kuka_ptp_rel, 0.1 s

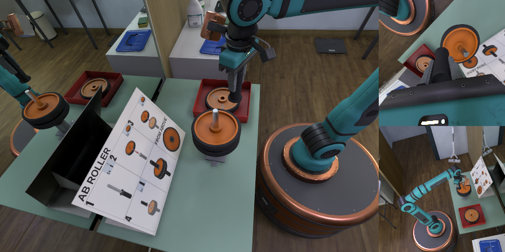R joints -27 -16 103 0 93 47, 441 191 331, 0 0 -100, 34 94 0, 32. Camera 368 645 734, 30 -53 -79, -93 -35 -12

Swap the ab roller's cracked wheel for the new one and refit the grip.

PTP_REL {A1 -0.77, A2 1.48, A3 -1.76, A4 0.13, A5 0.51, A6 -3.15}
GRIP(22.1)
